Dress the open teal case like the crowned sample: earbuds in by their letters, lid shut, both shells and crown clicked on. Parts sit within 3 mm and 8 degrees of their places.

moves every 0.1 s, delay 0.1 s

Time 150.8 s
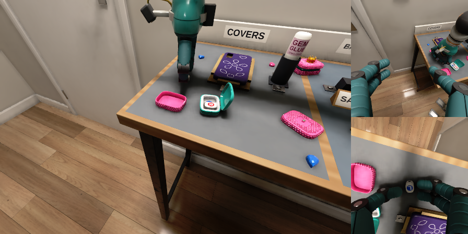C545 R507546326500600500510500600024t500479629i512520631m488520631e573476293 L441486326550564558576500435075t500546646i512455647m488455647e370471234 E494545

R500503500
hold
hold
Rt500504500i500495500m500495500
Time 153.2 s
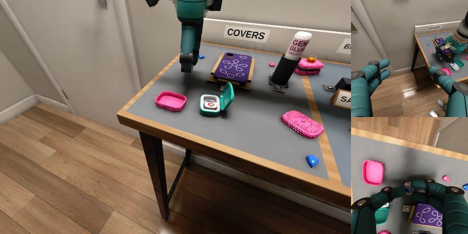C545 R509538322500600501516499599009t500485630i512510631m488512631e576473293 L441486326550564558576500435075t500546646i512455647m488455647e370471234 E494545

R513495474
R513498475
R512499477
R510500480
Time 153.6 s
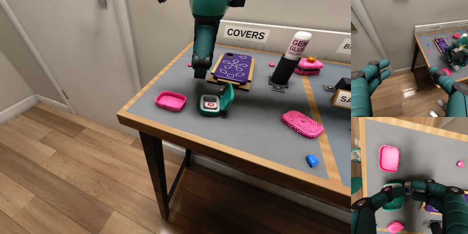C545 R514536312500600501517499598009t500485630i512510631m488512631e584471291 L441486326550564558576500435075t500546646i512455647m488455647e370471234 E494545

R509500484
R506500488
R505500491
hold
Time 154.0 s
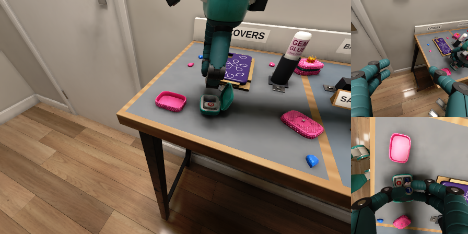C545 R518536305500600501517499598009t500485630i512510631m488512631e589471289 L441486326550564558576500435075t500546646i512455647m488455647e370471234 E494545

hold
R500501500
hold
hold
